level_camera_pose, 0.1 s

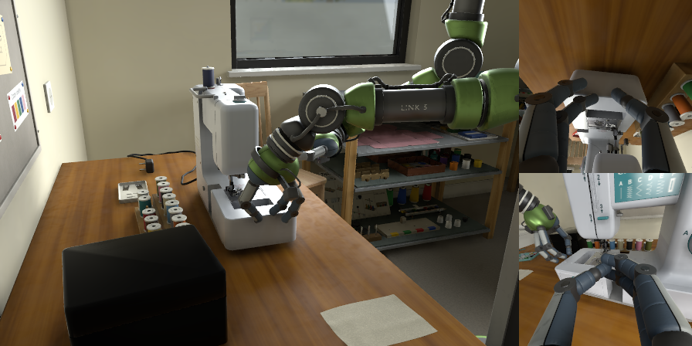R 64 296 950, -80 7 -60, -60 0 80, 0, tips 0 0 142, 12 2 145, -12 2 145. L 14 344 733, -9 94 33, -96 1 -29, 25, tips 0 17 145, 12 -34 147, -12 -17 146. Base. Camera 433, 0 34 94, 100 0 0
R516574487420507440440500580000t500500500i500500500m500500500 L503586433491594533404501471025t500500500i500500500m500500500 B500500500

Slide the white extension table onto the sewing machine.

R516574487420507440440500580001t500518488i500484491m500484492 L502592433490594533404501471014t500491497i500501500m500507499 B500500501
